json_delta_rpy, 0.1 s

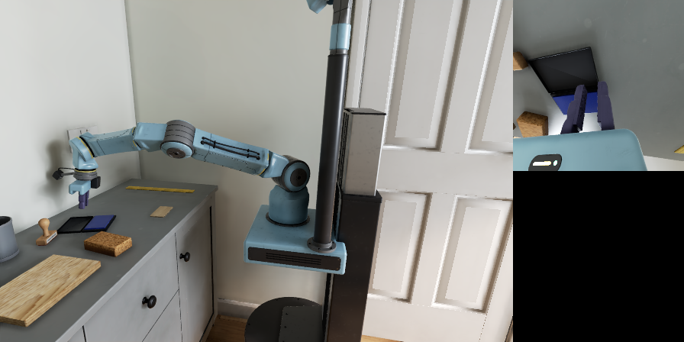R 739 216 856, 12 8 -99, 37 -93 -3, 18. Base. Camera 0 1010 1237, 17 -95 -27, -98 -18 2

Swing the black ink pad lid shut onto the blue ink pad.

{"arm": {"position": {"x": 0.3, "y": 0.6, "z": -0.1}, "rotation": {"roll": -0.1, "pitch": -0.1, "yaw": -0.3}}}
